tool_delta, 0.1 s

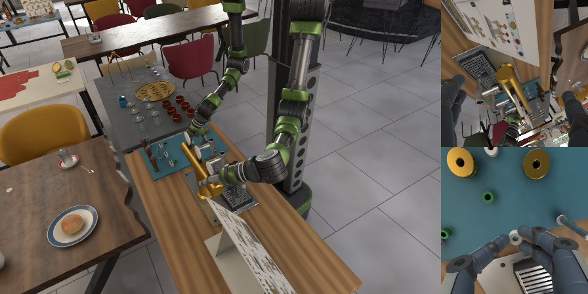R -195 949 1098, 0 100 0, 97 0 25, 11, tips 0 -15 145, 12 13 147, -12 12 146. L -52 710 614, -37 84 40, -93 -35 -11, 126, tips 0 75 146, 12 -74 147, -12 -74 147. Base. Camera 1003, -5 66 75, 100 8 0

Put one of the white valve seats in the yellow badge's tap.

R488504437501500490489t500504499i500496499m500498499 L500500500t500500499i500500500m500499500 B500500500
